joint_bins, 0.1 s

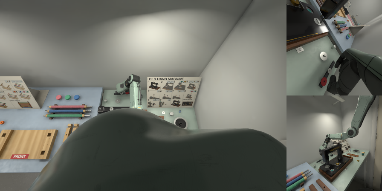R joints 16 17 73 34 -77 -104, 629 -48 83, 28 -15 -95, 23 97 -9, 17, tips 23 31 129, 23 82 130, 8 53 90, -13 48 80. Torso joints 821. Base. Camera 90 -23 982, 43 -17 -89, -36 -93 0

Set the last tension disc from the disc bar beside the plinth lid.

125 135 109 132 143 141 38 128 128 128 128 128 128 128 128 128 128 128 128 128 128 128 128
